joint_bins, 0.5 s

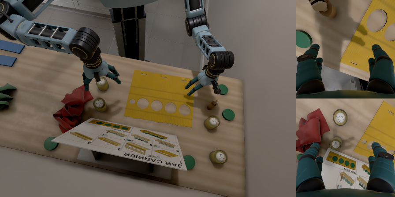R joints 71 58 -70 117 -97 98 147, 423 -217 1051, 0 0 -100, 0 100 0, 112, tips 19 -66 131, 19 66 131, -19 66 131, -19 -66 131. L joints 28 10 -11 89 15 -115 102, 508 228 940, 0 0 -100, 0 -100 0, 112, tips 19 66 131, 19 -66 131, -19 -66 131, -19 66 131. Torso joints 792. Base. Camera 780 -145 1648, -36 14 -92, 27 96 4

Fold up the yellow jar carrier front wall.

130 103 125 105 127 127 95 195 128 141 128 128 116 128 128 116 128 128 140 128 133 124 122 120 127 132 124 194 128 114 128 128 141 128 128 141 128 128 115 128 128 128 128 128
